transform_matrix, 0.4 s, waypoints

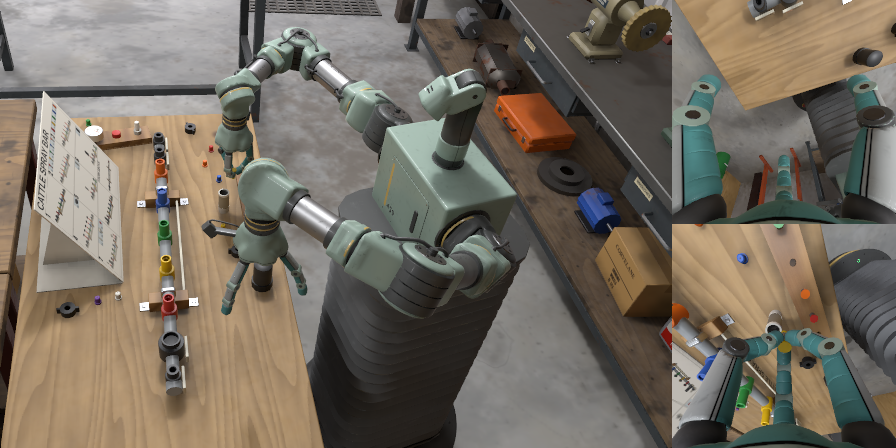R 364 -400 1013, 0 0 -100, -41 91 0, 5, tips 0 -9 146, 9 5 146, -10 6 146. L 481 127 1212, 0 0 -100, 0 -100 0, 142, tips 0 82 147, 71 -41 147, -71 -41 147. Base. Camera 768 855 2154, -36 -61 -70, -91 39 13
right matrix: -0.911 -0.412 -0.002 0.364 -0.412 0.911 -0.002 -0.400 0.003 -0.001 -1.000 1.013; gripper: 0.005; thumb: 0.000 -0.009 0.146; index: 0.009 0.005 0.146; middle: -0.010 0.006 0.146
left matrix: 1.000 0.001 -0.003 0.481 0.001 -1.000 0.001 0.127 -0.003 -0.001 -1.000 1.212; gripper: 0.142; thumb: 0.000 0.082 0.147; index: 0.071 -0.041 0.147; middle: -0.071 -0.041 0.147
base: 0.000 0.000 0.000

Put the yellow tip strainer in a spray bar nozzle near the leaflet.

right matrix: -0.928 -0.372 -0.002 0.442 -0.372 0.928 0.005 -0.324 0.000 0.005 -1.000 1.031; gripper: 0.000; thumb: 0.000 -0.001 0.142; index: -0.002 -0.001 0.140; middle: 0.000 0.000 0.141
left matrix: 1.000 0.001 0.000 0.481 0.001 -1.000 0.000 0.126 0.000 0.000 -1.000 1.213
